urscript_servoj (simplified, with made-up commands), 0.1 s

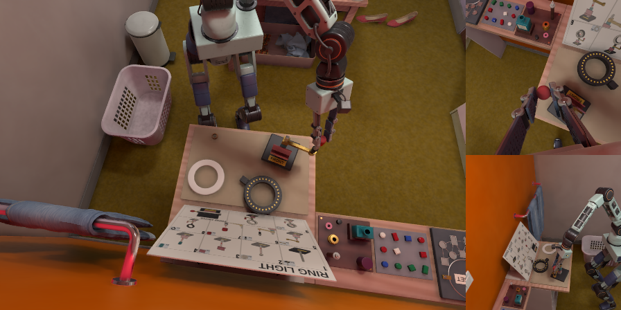R joints 4 27 35 99 -34 39 34, 591 216 1000, 41 8 -91, 25 -97 3, 27. Torso joints 318. Base. Camera 831 -93 1648, -35 5 -94, 20 98 -2
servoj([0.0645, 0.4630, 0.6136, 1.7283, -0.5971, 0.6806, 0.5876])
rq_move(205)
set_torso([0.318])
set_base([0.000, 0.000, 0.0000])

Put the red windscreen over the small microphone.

servoj([0.0595, 0.4681, 0.6069, 1.7386, -0.6074, 0.6561, 0.5941])
rq_move(213)
